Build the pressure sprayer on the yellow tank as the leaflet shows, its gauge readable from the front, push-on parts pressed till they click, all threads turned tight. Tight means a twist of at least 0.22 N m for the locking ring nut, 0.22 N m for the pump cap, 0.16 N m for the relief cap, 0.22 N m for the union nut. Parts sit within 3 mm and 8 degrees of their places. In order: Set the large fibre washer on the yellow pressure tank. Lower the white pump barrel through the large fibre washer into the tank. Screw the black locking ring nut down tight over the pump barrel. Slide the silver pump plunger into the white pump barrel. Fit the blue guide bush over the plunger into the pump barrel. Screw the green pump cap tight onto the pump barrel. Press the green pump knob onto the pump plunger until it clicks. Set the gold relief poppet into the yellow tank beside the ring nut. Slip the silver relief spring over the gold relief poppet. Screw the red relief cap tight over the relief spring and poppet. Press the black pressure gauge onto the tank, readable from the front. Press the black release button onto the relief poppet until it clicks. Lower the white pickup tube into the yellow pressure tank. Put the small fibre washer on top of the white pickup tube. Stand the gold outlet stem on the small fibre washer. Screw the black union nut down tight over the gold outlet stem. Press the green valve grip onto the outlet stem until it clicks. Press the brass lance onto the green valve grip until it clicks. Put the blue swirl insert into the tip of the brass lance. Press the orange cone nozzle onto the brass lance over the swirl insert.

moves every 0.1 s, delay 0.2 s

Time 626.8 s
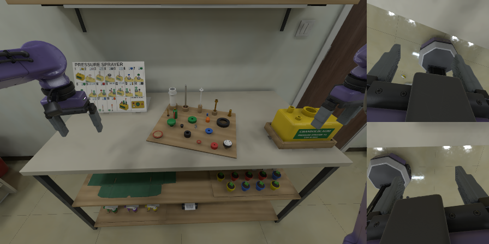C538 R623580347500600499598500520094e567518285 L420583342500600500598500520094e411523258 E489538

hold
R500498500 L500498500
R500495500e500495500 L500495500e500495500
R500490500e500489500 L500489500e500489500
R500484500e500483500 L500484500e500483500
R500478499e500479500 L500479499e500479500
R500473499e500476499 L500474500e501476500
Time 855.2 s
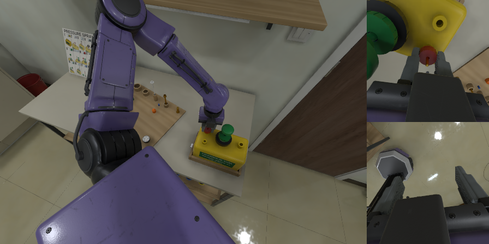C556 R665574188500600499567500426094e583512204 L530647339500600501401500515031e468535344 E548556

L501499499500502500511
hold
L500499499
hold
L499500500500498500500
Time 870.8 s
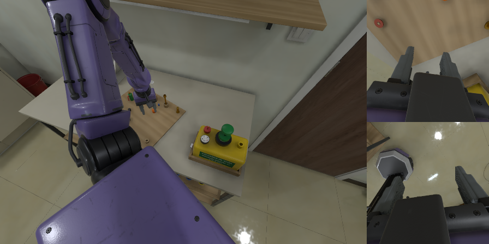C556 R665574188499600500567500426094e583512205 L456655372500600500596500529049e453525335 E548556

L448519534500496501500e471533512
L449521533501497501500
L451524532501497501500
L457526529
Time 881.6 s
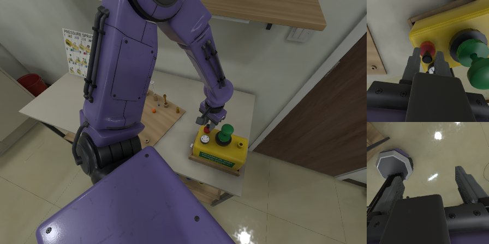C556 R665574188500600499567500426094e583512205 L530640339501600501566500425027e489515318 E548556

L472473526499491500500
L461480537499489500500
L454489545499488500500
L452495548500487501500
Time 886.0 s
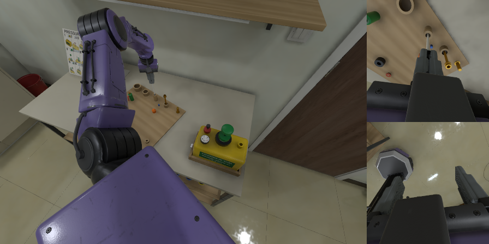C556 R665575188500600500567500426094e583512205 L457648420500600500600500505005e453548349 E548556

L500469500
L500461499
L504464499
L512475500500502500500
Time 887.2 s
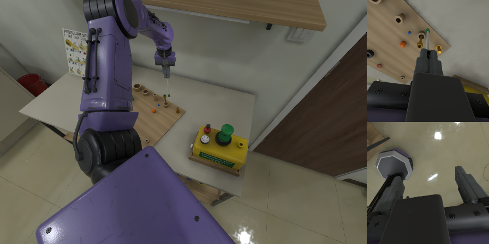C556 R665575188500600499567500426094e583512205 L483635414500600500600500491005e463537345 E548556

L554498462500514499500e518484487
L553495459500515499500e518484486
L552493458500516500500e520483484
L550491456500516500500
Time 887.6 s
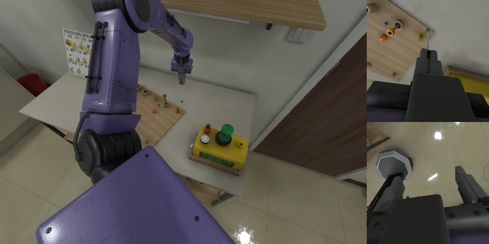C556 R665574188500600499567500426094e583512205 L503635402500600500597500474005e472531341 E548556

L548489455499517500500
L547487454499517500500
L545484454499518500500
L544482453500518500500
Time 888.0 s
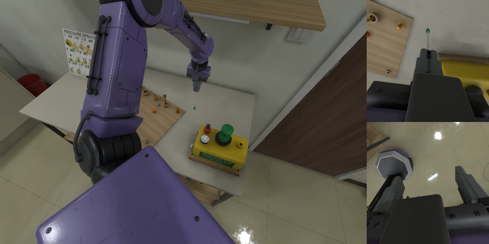C556 R665575188500600499567500426094e583512205 L521632386500600501589500455005e479525335 E548556

L542478453500518500500
L540476452500517500500
L538472453499517500500e505487480
L536469453499517500500
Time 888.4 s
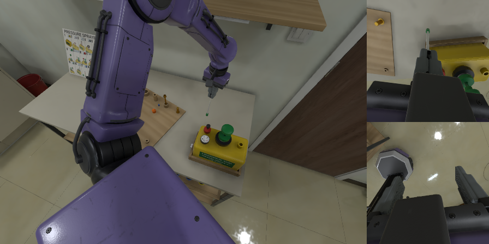C556 R665575188500600499567500426094e583512205 L537625369500600501577501437005e485520327 E548556

L533466454499516500500
L531463454499515499500
L528461454499514500500
L527459454500513500500
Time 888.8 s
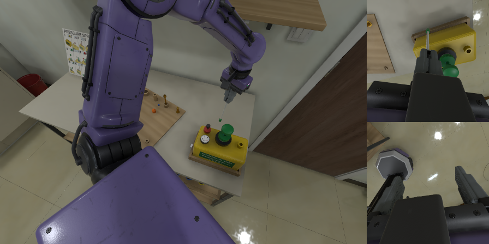C556 R665574188500600499567500426094e583512205 L549614352500600501563501422005e487515319 E548556

L525460454500512500500
L524463453500511500500
L520473455499510500500
L516491461499508500500
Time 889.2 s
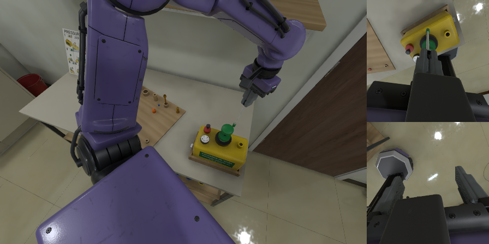C556 R665575188500600499567500426094e583512205 L559600336500600501550501413005e487510310 E548556

L511509470499507500500
L507526481499506500500
L504531490500505500500
L502528496500504499500
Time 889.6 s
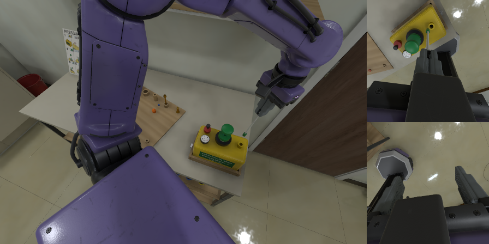C556 R665575188500600500567500426094e583512205 L565597323500600500540500409005e489508305 E548556

L500518499500503499500
L499509500
hold
hold
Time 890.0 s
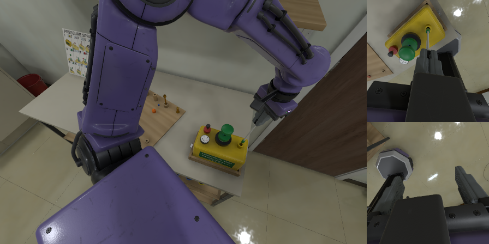C556 R665575188500600499567500426094e583512205 L565606321500600500536500407005e493510305 E548556

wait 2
L500501500
L499503499
L499504499
L499505499
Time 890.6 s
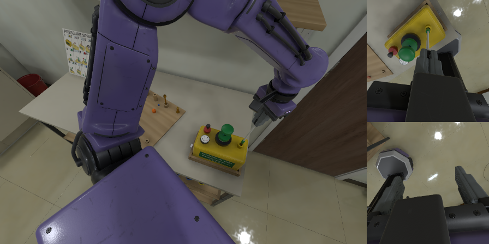C556 R665575188500600500567500426094e583512205 L565607321500600500536500407005e493510305 E548556

L500505499
L499505499
L499505500
L499505500
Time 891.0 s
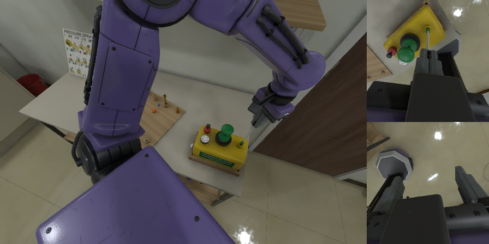C556 R665575188500600500567500426094e583512205 L565608320500600500536500407005e494511306 E548556

L500506500
L500506500
hold
hold
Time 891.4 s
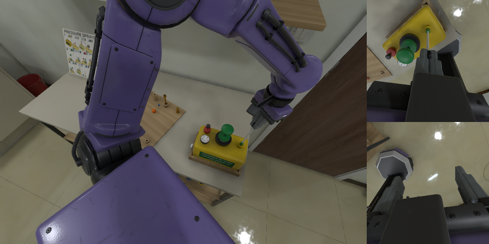C556 R665574188500600500567500426094e583512205 L565610320500600500536500407005e494511306 E548556

hold
L500511500e504504505
L500522500
L500535500
L500540500
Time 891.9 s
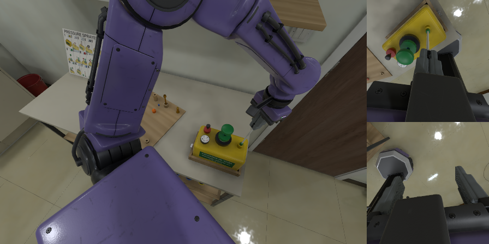C556 R665574188500600500567500426094e583512205 L565612320500600500536500407005e495512306 E548556

L500544500
L499544500
L499544500
L499542500
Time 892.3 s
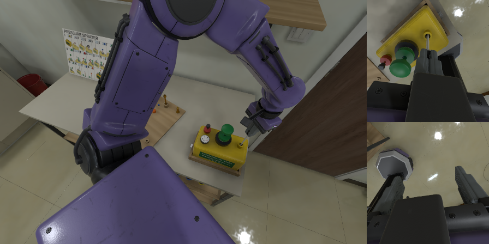C556 R665575188500600500567500426094e583512205 L565625320500600500536500407005e501516308 E548556

L500536500
L500528500
L500516500
hold
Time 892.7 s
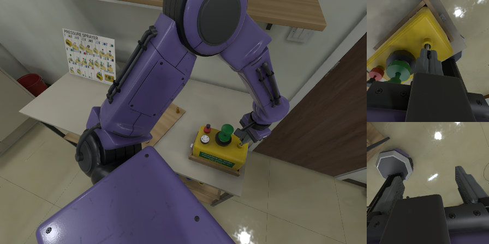C556 R665574188500600500567500426094e583512205 L565641320500600500536500407005e509523310 E548556

hold
hold
hold
L500500500
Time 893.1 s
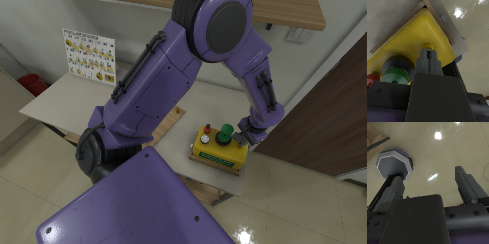C556 R665575188500600500567500426094e583512205 L565645320500600500536500407005e511525311 E548556

hold
L500501500
L500503500
L500505500
L500506500
L500500500
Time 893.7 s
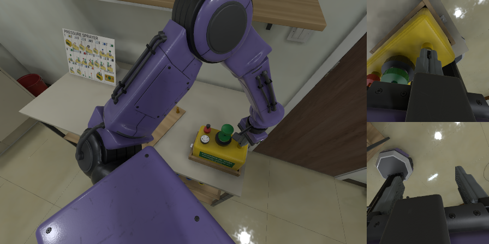C556 R665575188500600500567500426094e583512205 L565645320500600500536500407005e512526311 E548556

hold
hold
hold
hold
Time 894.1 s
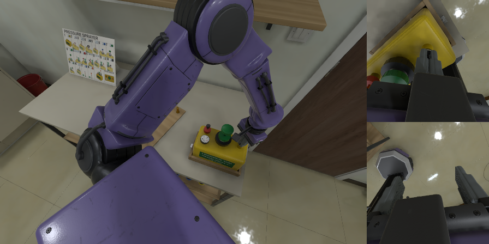C556 R665575188500600499567500426094e583512205 L565646320500600500536500407005e512526311 E548556

hold
L500499500
L500498500
L500497499
hold
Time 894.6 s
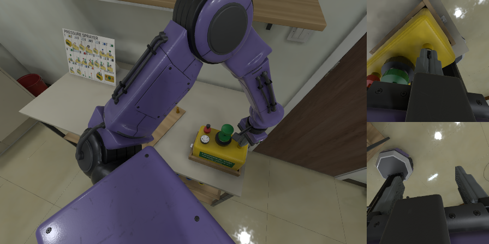C556 R665575188500600500567500426094e583512205 L565645320500600500536500407005e512526311 E548556

hold
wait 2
L500501500
hold
L500502500
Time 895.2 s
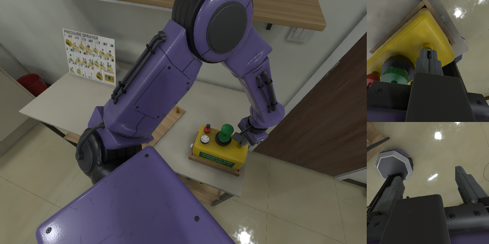C556 R665575188500600500567500426094e583512205 L565645320500600500536500407005e511525310 E548556

L500503500
L500505500
L500507500
L500500500
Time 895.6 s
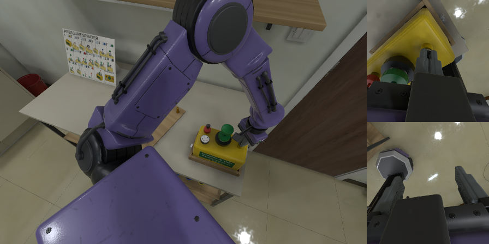C556 R665574188500600500567500426094e583512205 L565645320500600500536500407005e512526311 E548556

hold
hold
hold
hold
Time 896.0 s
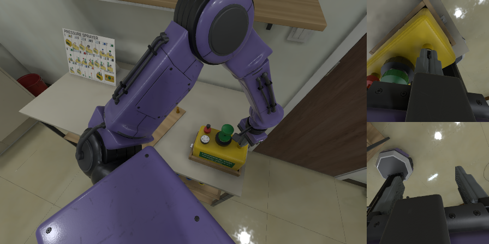C556 R665575188500600499567500426094e583512204 L565646320500600500536500407005e512526310 E548556

hold
L500498500
L500498500
L500498500
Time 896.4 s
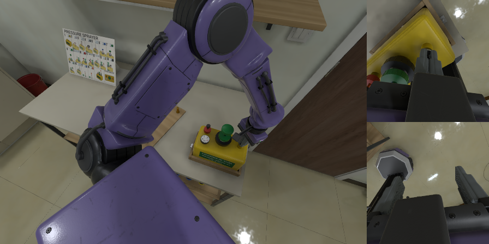C556 R665574188500600500567500426094e583512205 L565645320500600500536500407005e512526311 E548556

hold
hold
hold
L500500501
L499501502
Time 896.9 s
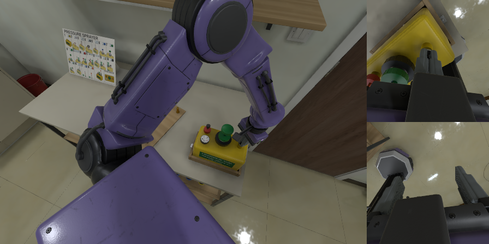C556 R665574188500600500567500426094e583512205 L565645320500600500536500407005e512525310 E548556

L499503502
L499504501
L500505500
L500505500
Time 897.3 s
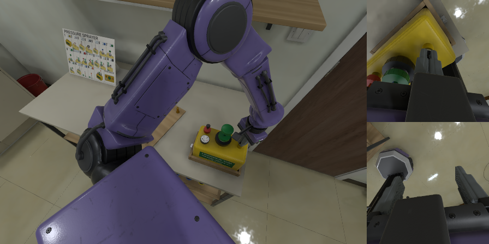C556 R665575188500600500567500426094e583512205 L565645321500600500536500407005e512526311 E548556

hold
L500502500
hold
hold
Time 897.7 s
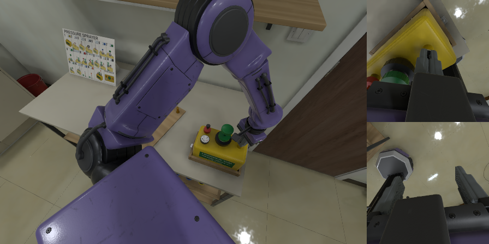C556 R665575188500600500567500426094e583512205 L565647321500600500536500407005e512527311 E548556

L500501500499500500533
hold
hold
hold
L499496500
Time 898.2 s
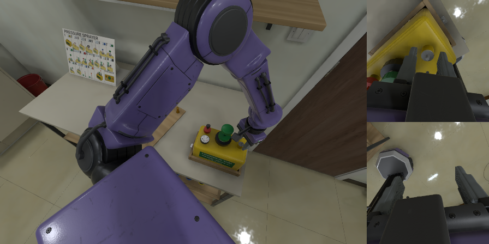C556 R665575188500600500567500426094e583512205 L565647321500600499536499407038e512527312 E548556

L499489500
L499480505501498500500
L498473514501495500500
L493473528500492500500
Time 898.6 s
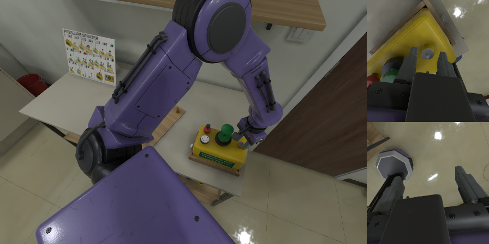C556 R665575188500600500567500426094e583512205 L565645321500600499536499407038e512526311 E548556

L486480543500490500500
L477491552500488500500
L468501554500486500500
L459507549500485500500
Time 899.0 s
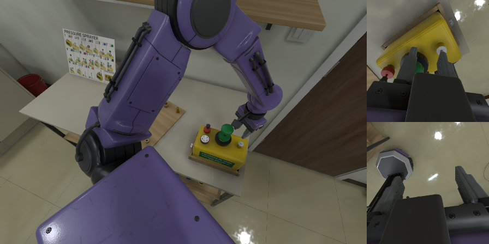C556 R665575188500600500567500426094e583512205 L562636332501600500545500411038e506522314 E548556

L451511541500483501500
L445513532500482501500
L441515524500481501500
L439515518500481500500
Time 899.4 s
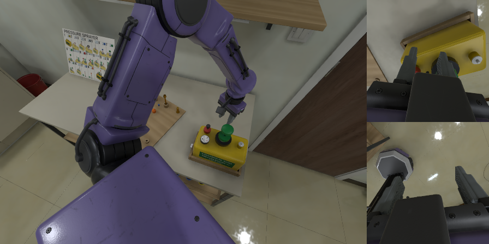C556 R665574188500600500567500426094e583512204 L547639348500600500561499421038e498522321 E548556

L438515514500480500500
L438515511500479500500
L438515508500478501500
L439515506500477501500
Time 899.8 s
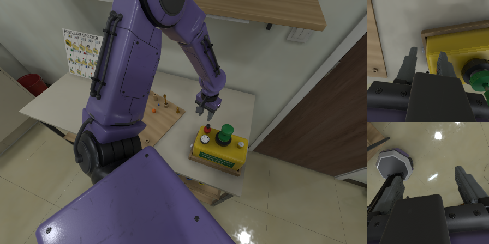C556 R665574188500600500567500426094e583512205 L526644355501600499578499438038e490520325 E548556

L440515505500477501500
L441515504500477501500
L440515504501478501500
L439515504501478500500
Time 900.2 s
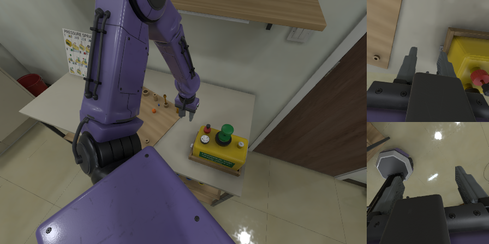C556 R665575188500600500567500426094e583512205 L504650358501600499593499462038e482519328 E548556

L438516503500478500500
L438516503500478500500
L437517503500479501500
L437517504500480501500
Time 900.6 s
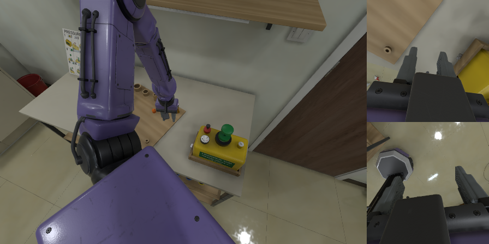C556 R665575188499600500567500426094e583512205 L482655359501600500599499489038e473521332 E548556

L437517504500481501500
L437518504500482501500
L437519503500483501500
L438521503500484501500
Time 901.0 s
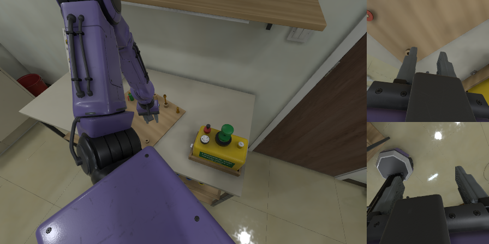C556 R665575188499600500567500426094e583512205 L460662360501600500599499514038e459525337 E548556

L440523503500485500500
L446525503500487500500
L455525502500490501500
L468524502500492501500
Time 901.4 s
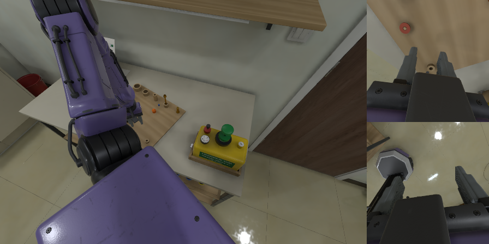C556 R665574188499600500567500426094e583512205 L438669362501600499594500533038e444532339 E548556

L480522502501494501500
L490517501501496501500
L496510500
L499503500500499500500
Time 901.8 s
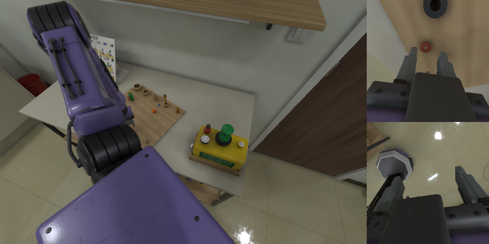C556 R665574188500600500567500426094e583512205 L427678362500600499591500542038e435541340 E548556

hold
hold
hold
L500505500
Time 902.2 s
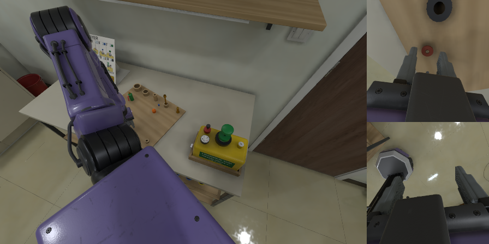C556 R665574188500600500567500426094e583512205 L426679362500600499590500543038e434544341 E548556

L500509500
L500511500
L500510500
hold
hold
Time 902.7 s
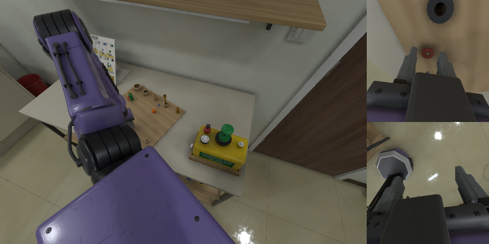C556 R665574188500600500567500426094e583512205 L426682362500600499590500543038e433546342 E548556

L500500500
hold
hold
L500500500500500500480
hold
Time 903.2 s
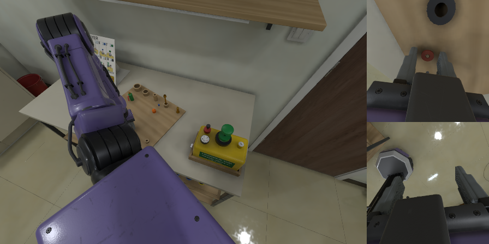C556 R665574188500600500567500426094e583512205 L426683362500600499590500543038e433547342 E548556

hold
hold
L500498500
L500493500
L505483499500502500500
